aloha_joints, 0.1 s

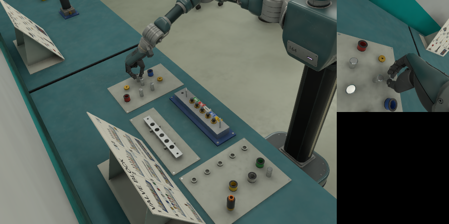R joints 92 79 -108 89 -121 47 -125, 549 -509 842, 0 0 -100, 87 -50 0, 12, tips 15 30 124, 24 58 126, 7 58 126, -10 40 66, -21 39 60. Torso joints 633. Base. Camera 957 577 1733, -31 -63 -71, -84 54 -11
[1.600, 1.382, -1.887, 1.547, -2.104, 0.829, -2.179, 0.13, 0.015, 0.030, 0.124, 0.024, 0.058, 0.126, 0.007, 0.058, 0.126, -0.010, 0.040, 0.066, -0.021, 0.039, 0.060, 0.633, 0.000, 0.000, 0.000]

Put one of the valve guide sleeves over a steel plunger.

[1.600, 1.383, -1.887, 1.548, -2.104, 0.829, -2.179, 0.00, 0.016, 0.039, 0.123, 0.023, 0.056, 0.125, 0.006, 0.054, 0.124, -0.010, 0.040, 0.064, -0.021, 0.039, 0.058, 0.633, 0.000, 0.000, 0.000]
